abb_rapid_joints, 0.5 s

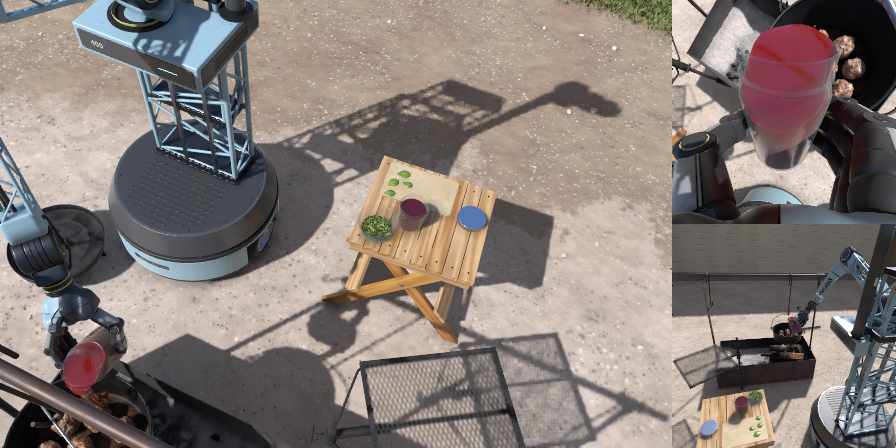R joints 4 64 24 101 135 5 -71, 760 279 660, 29 43 -85, 53 -82 -24, 85, tips 0 -56 176, 30 51 178, 0 53 178, -30 51 178. Torso joints 475. Camera 1015 889 1937, -53 -17 -83, -41 91 7
MoveAbsJ [4.5,64.3,24.2,101.3,134.5,4.5,-70.8], vmax, fine, tool0;
g_MoveTo 85.1;
Set_thumb [0.0,-55.6,175.8];
Set_index [30.3,51.5,177.9];
Set_middle [0.0,52.8,178.0];
Set_ring [-30.3,51.2,177.9];
Set_torso [474.9];

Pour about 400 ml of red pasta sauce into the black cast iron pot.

MoveAbsJ [11.1,68.3,34.9,96.8,132.8,-11.8,-72.1], vmax, fine, tool0;
g_MoveTo 70.4;
Set_thumb [0.0,-25.3,171.0];
Set_index [30.3,33.9,176.1];
Set_middle [0.0,34.1,176.2];
Set_ring [-30.3,33.6,176.1];
